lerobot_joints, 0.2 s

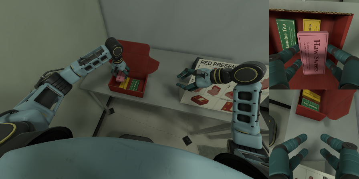R joints 12 35 4 128 70 -97 27, 445 -196 992, 35 55 -75, 91 0 42, 26, tips 19 -21 131, 19 21 131, -19 21 131, -19 -21 131. L joints 58 34 -58 93 60 -99 -46, 525 159 897, 10 -1 -99, 7 100 0, 50, tips 19 31 131, 19 -35 131, -19 -33 131, -19 32 131. Torso joints 686. Base. Head 8 58. Camera 122 9 1372, 52 8 -85, 14 -99 0
{"right_j1.pos": 11.9, "right_j2.pos": 35.5, "right_j3.pos": 4.5, "right_j4.pos": 128.1, "right_j5.pos": 70.0, "right_j6.pos": -96.7, "right_j7.pos": 27.0, "right_grip.pos": 23, "right_thumb_x.pos": 18.7, "right_thumb_y.pos": -21.4, "right_thumb_z.pos": 131.5, "right_index_x.pos": 18.6, "right_index_y.pos": 20.9, "right_index_z.pos": 130.7, "right_middle_x.pos": -18.6, "right_middle_y.pos": 21.3, "right_middle_z.pos": 131.2, "right_ring_x.pos": -18.6, "right_ring_y.pos": -21.3, "right_ring_z.pos": 131.3, "left_j1.pos": 58.3, "left_j2.pos": 34.1, "left_j3.pos": -58.0, "left_j4.pos": 93.2, "left_j5.pos": 59.9, "left_j6.pos": -98.5, "left_j7.pos": -46.2, "left_grip.pos": 44, "left_thumb_x.pos": 18.8, "left_thumb_y.pos": 31.2, "left_thumb_z.pos": 130.9, "left_index_x.pos": 18.6, "left_index_y.pos": -34.6, "left_index_z.pos": 131.1, "left_middle_x.pos": -18.6, "left_middle_y.pos": -33.4, "left_middle_z.pos": 130.9, "left_ring_x.pos": -18.6, "left_ring_y.pos": 32.3, "left_ring_z.pos": 131.1, "t1.pos": 686.5, "forward.pos": 0.0, "left.pos": 0.0, "turn_left.pos": 0.0, "pan.pos": 8.1, "tilt.pos": 57.8}

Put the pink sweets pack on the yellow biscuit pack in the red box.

{"right_j1.pos": 11.9, "right_j2.pos": 35.4, "right_j3.pos": 4.5, "right_j4.pos": 128.1, "right_j5.pos": 70.0, "right_j6.pos": -96.7, "right_j7.pos": 27.0, "right_grip.pos": 24, "right_thumb_x.pos": 18.7, "right_thumb_y.pos": -21.1, "right_thumb_z.pos": 131.9, "right_index_x.pos": 18.6, "right_index_y.pos": 21.2, "right_index_z.pos": 130.8, "right_middle_x.pos": -18.6, "right_middle_y.pos": 21.4, "right_middle_z.pos": 130.5, "right_ring_x.pos": -18.6, "right_ring_y.pos": -21.4, "right_ring_z.pos": 130.6, "left_j1.pos": 56.7, "left_j2.pos": 32.9, "left_j3.pos": -59.7, "left_j4.pos": 92.1, "left_j5.pos": 58.4, "left_j6.pos": -96.1, "left_j7.pos": -48.0, "left_grip.pos": 31, "left_thumb_x.pos": 18.6, "left_thumb_y.pos": 22.9, "left_thumb_z.pos": 129.9, "left_index_x.pos": 18.6, "left_index_y.pos": -21.6, "left_index_z.pos": 129.2, "left_middle_x.pos": -18.6, "left_middle_y.pos": -19.8, "left_middle_z.pos": 128.9, "left_ring_x.pos": -18.6, "left_ring_y.pos": 19.9, "left_ring_z.pos": 129.3, "t1.pos": 686.5, "forward.pos": 0.0, "left.pos": 0.0, "turn_left.pos": 0.0, "pan.pos": 8.1, "tilt.pos": 57.8}
